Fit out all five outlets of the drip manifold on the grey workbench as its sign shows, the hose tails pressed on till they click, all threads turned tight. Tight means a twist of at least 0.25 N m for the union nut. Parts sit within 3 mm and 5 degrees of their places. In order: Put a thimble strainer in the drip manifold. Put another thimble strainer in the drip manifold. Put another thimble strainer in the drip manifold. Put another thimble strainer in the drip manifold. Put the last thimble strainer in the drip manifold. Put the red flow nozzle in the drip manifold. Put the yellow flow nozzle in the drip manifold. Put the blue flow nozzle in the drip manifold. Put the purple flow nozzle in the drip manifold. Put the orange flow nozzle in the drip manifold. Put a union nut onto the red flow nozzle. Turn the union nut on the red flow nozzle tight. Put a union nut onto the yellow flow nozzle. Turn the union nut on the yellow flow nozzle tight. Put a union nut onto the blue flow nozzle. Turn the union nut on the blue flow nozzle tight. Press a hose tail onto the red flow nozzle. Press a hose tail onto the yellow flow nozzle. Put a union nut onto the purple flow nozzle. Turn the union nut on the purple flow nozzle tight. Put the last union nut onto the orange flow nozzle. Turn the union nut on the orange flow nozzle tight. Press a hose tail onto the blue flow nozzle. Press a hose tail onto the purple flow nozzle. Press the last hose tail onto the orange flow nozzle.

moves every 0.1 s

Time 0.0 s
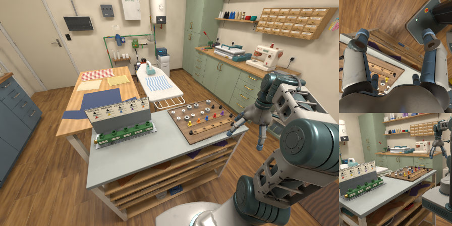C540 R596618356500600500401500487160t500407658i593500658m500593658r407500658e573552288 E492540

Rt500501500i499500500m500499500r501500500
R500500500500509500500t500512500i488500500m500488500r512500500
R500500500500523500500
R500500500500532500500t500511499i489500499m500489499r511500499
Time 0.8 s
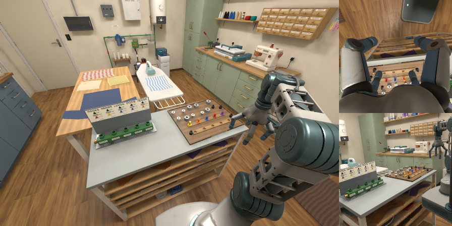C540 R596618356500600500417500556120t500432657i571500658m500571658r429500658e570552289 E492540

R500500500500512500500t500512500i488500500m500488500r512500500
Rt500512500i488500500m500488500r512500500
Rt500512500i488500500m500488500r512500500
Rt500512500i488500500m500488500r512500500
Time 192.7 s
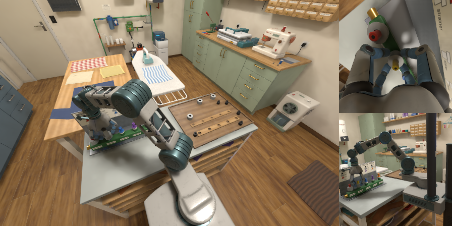C546 R409652356500600500577500564044t500468656i531500657m500531657r469500657e471563328 E477546

R501500500500443500500t500500501i501500500m500502500r498500500
R500500500499442500500t500499500i501500500
R500500500499442500500t500498500i502500500m500502500
R500500500500442500500t500498500m500502500r498500500e504505504
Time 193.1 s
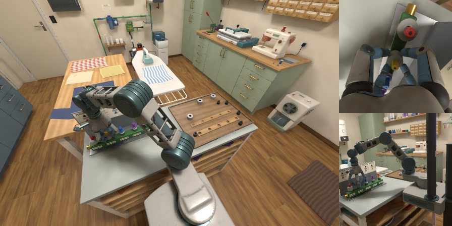C546 R409652356500600500495500600046t500467657i533500657m500533657r467500657e471564329 E477546

R501500500500442500500t500498501i502500501
R501500500500443500500
R500500500500443500500
R500500500500442500500
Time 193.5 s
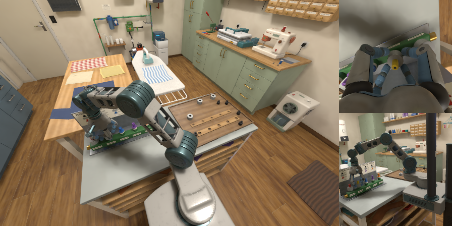C546 R409652356500600500423500563049t500466658i534500658m500534657r466500657e473565330 E477546

R500500500500442500500r500500501
R500500500499442500500
R500500500499442500500
R500500500500443500500
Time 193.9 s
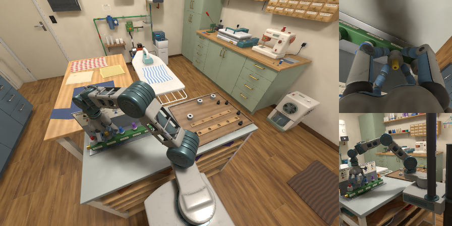C546 R409652356500600499400500495049t500466658i534500658m500534657r466500658e473566331 E477546

R500500500500443500500
R500500500500442500500
R500500500500442501500e503504502
R500500500500442501500
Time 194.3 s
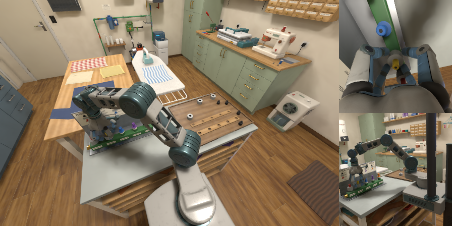C546 R409652356500600500445500417049t500466658i534500658m500534657r466500658e474568331 E477546

R501500500500442500500
R500500500500442500500t500505500i494500500m500495500r506500500
R500499500500443500500
R500499500500455500500t500505500i494500500r506500500
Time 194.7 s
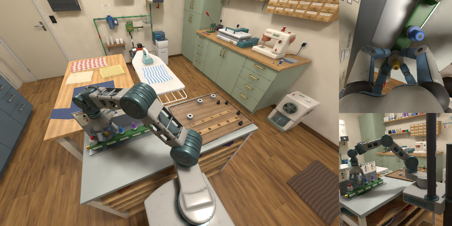C546 R409652356500600500523499403041t500470658i530500658m500530657r470500658e474569332 E477546

R500500500500477500500t500505500i494500500m500495500r506500500
Rt500501500i499500500m500495500r501500500
Rt500505498i491500496m500492497r509500496
Rt500510495i482500492m500484493r518500492
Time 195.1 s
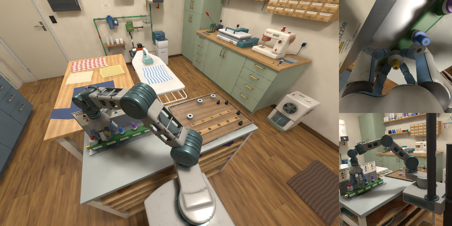C546 R409652356500600500534499406038t500472657i529500658m500529658r472500658e474569332 E477546

Rt500511495i482500492r518500492
R500500500
R500500500500504500500t500509496m500485493
R500500500500524500500
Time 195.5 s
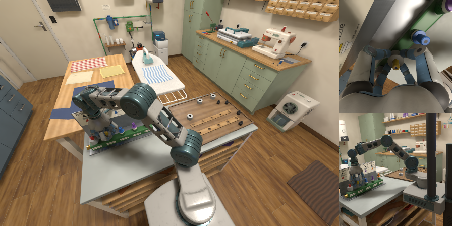C546 R409652356501600499528499404037t500472657i528500658m500528657r473500658e474569332 E477546

R500500500500545500500e501499500
R500500500501555500500t500510496i482500492m500484493r518500492
R500500500501557500500t500511496i480500491m500481492r520500491
R500500500500558500500t500513494i477500489m500479490r522500489
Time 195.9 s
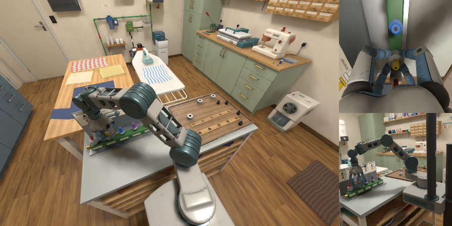C546 R409652356500600500453500412037t500472657i528500657m500528657r473500657e474568331 E477546

R500500500500558500500i476500489m500478490r523500489
R500500500500558500500
R500499500500558500500e499500500
R500499500500558500500
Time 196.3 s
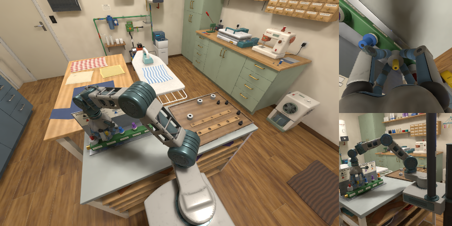C546 R409652356500600500403500476036t500473656i528500657m500528657r473500657e473567331 E477546

R500499500500558500500
R500500500500558499500
R499500500500557499500
R500500500500557500500
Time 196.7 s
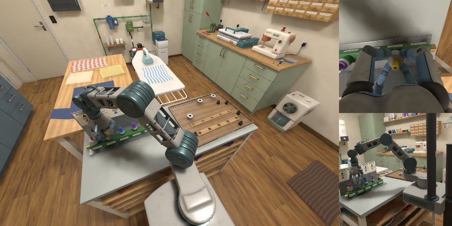C546 R409652356500600500417500555036t500472656i528500657m500528657r473500657e472566330 E477546

R500499500500558500500
R499499500500558500500
R499500500500558500500
R500500500500558500500e499499500
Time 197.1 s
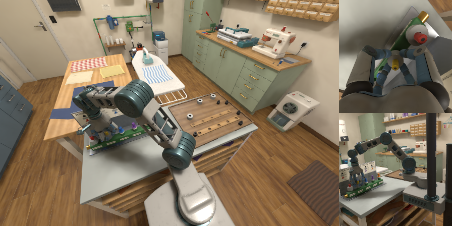C546 R409652356500600500475500597036t500472656i528500657m500528657r473500657e472564329 E477546

R499499500500558500500
R499499500500557500500
R500500500500558500500t500510496i482500492m500484493r517500492
R500500500500558500500t500503499i494500498m500494498r506500498
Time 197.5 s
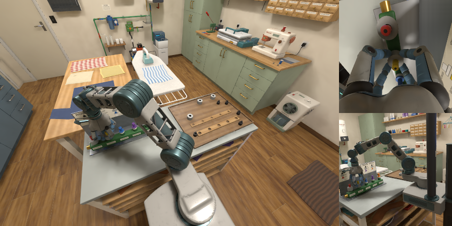C546 R409653356500600500563500577037t500472656i528500657m500528657r473500657e471563329 E477546

R500499500500554500500t500499500i501500500m500501500r499500500
R500499500500534500500t500497500i503500500m500503500r497500500
R500500500500509500500t500496500i504500500m500504500r496500500
R500500500500479500500
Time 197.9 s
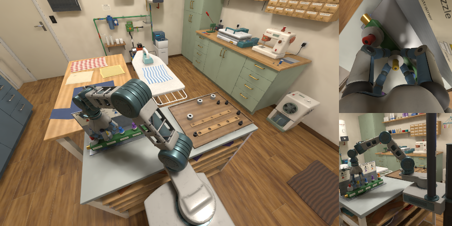C546 R409653356500600500586500551044t500469657i531500658m500532657r469500658e470563328 E477546

R500500500500456500500i504500500r496500500
R500500500500445500500t500499500m500502500
R501500501500443500500t500499501e504505505
R500500500499442500500t500498501
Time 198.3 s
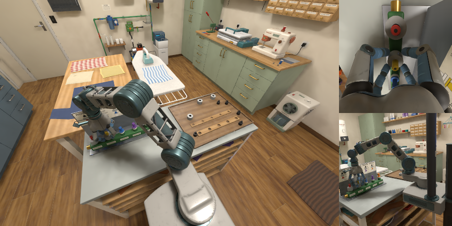C546 R409653356500600500526500597048t500467657i534500658m500534657r466500658e471564329 E477546

R501500500499442500500
R500500500500442500500t500499500
R500500500500442500500
R500500500500442500500
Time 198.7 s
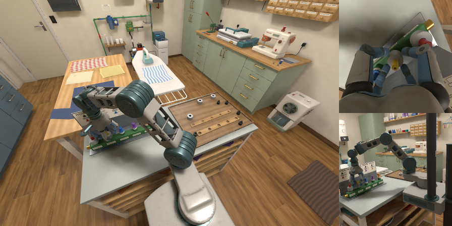C546 R409652356500600500446500584049t500466658i535500658m500534657r466500658e472565330 E477546

R500500500500442500500
R500500500500443500500
R500500500500443500500
R500500500500442500500
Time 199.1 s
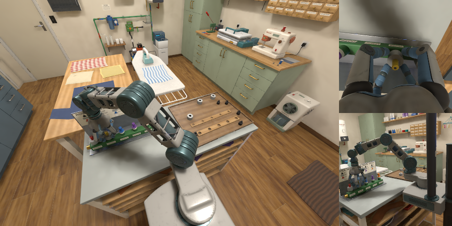C546 R409653356500600500401500517049t500466658i535500658m500534657r466500658e473566330 E477546

R500500500500442500500
R500500500500442500500e503506503
R500500500500442500500
R501500500500442500500
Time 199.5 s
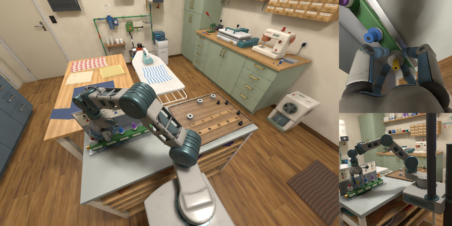C546 R409653356500600500422500438049t500466658i535500658m500534657r466500658e473568331 E477546

R500500500500443500500
R500500500500443500500
R500499500500442500500t500505500i494500500m500495500r506500500
R500499500500442500500
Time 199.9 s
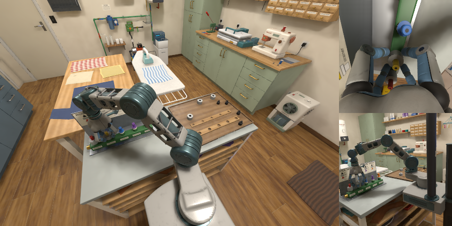C546 R409653356500600500483500401048t500466658i534500658m500533657r466500658e474569331 E477546

R500500500500446500500t500505500
R501501500500466500500t500505500i494500500m500495500r506500500
R500500500t500505500i494500500m500495500r506500500
Rt500501500i498500500m500499500r502500500
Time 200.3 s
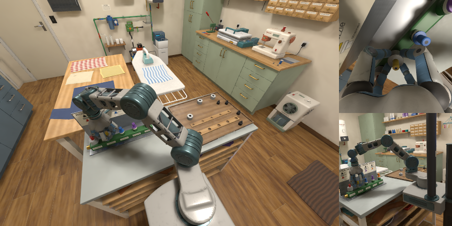C546 R409653356500600500533500406038t500472658i529500659m500529658r472500659e474569332 E477546

R500500500t500506497i490500495m500491496r510500495
Rt500511494i481500491m500483492r518500491
Rt500515493i476500488m500477489r524500488
hold
R500499500500511500500
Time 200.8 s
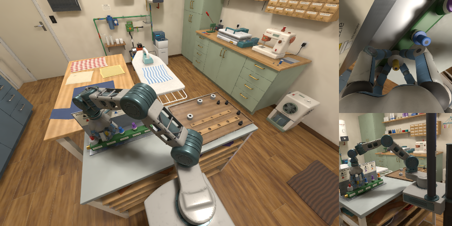C546 R409653356500600500533500406035t500473657i527500657m500527657r473500657e474569332 E477546

R500499500500530500500
R500499500500544500500
R500499500500550500500e501500500
R500499500500551500500
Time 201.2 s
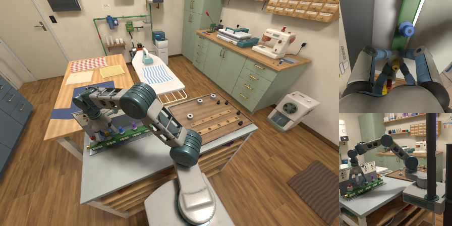C546 R409653356500600500488500401035t500473657i527500657m500527657r473500657e474569332 E477546

R500499500500550500500
R500499500500550500500
R500499500500550500500
R500499500500551500500
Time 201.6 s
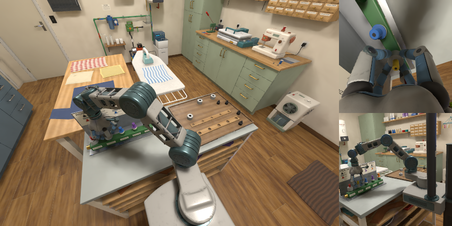C546 R409653356500600500420500441035t500473657i527500657m500527657r473500657e474567331 E477546

R499499500500551500500
R499499500500550500500
R499499500500550500500
R499499500500551500500e499500500
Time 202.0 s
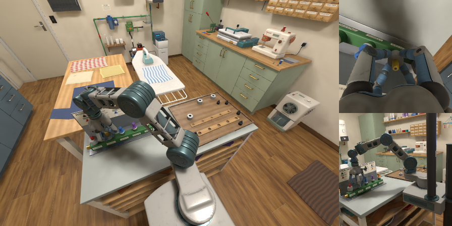C546 R409653356500600500400500500035t500473657i527500657m500527657r473500657e473566331 E477546

R499499500500551500500
R499499500500544500500
R499499500500533500500
R499499500500525500500
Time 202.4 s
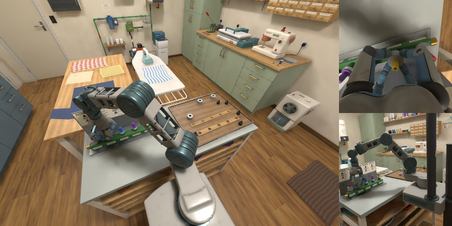C546 R409653356500600500424500565035t500473657i527500657m500527657r473500657e473566330 E477546

R500499500500522500500
R499499500500522500500
R499499500500522500500
R500499500500519500500
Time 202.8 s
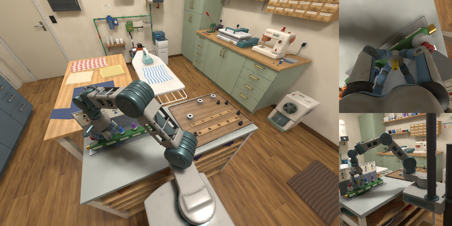C546 R409653356500600500445500584035t500473657i527500657m500527657r473500657e472565330 E477546

R500499500500513500500
R499499500500509500500
R500500500500498500500
hold
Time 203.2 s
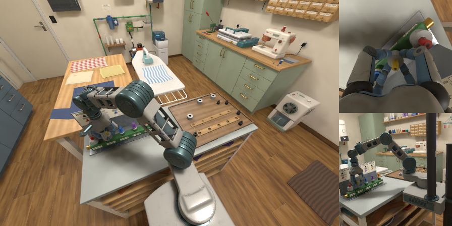C546 R409653356500600500457500590035t500473657i527500657m500527657r473500657e472565330 E477546

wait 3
Rt500509496i485500493m500485493r515500493
R500499500500500500500t500502500i496500499m500497499r504500499
Rt500498500i502500500m500502500r498500500
R500498500t500496500i504500500m500504500r497500500
R500490500t500495500i506500500m500505500r494500500
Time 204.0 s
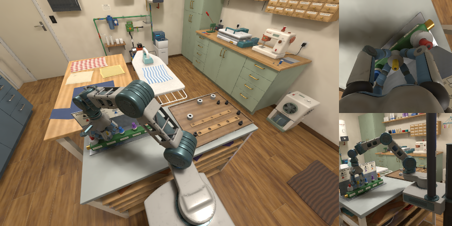C546 R409653356500600500455500589040t500471657i529500658m500530657r471500658e472565330 E477546

R501480500t500498500i502500500m500501500r498500500
R507469502t500495500i506500500m500505500r494500500
R515465506i504500500
R530475512t500496500
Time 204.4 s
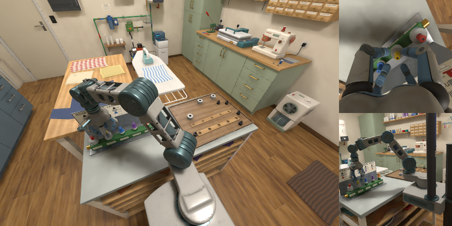C546 R411643357500600500455500589048t500467657i534500658m500533657r467500658e477561329 E477546

R543490517m500502500
R551499520
R551501520
R551501520
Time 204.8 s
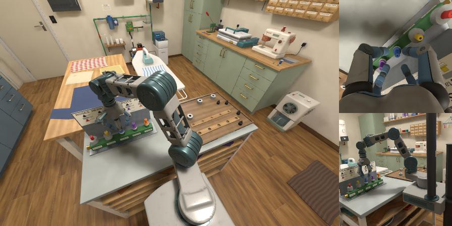C546 R431639365500600500455500589053t500464657i536500658m500536657r464500658e492556330 E477546

R551501520
R552501520500498499500
R551501520500496499500
R551502520500493500500
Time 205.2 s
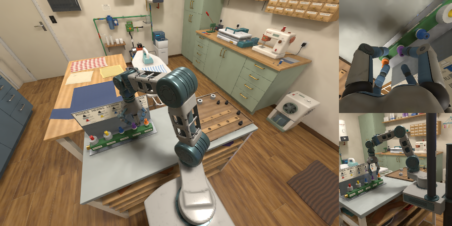C546 R453640373500600500452500588053t500464657i536500658m500536657r464500658e507554330 E477546

R551502520500492500500
R551502520500491500500
R550503520500491499500
R550504520500491499500e526501503
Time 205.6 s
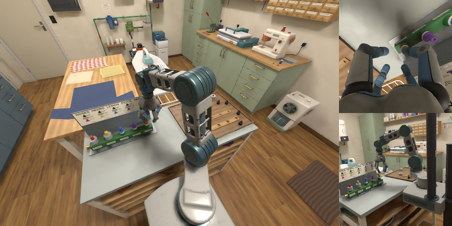C546 R474641381499600500441500581053t500464657i536500658m500536657r464500658e519552329 E477546

R550506520500491499500
R551507520500491500500
R550508520500491500500
R550510519500491500500
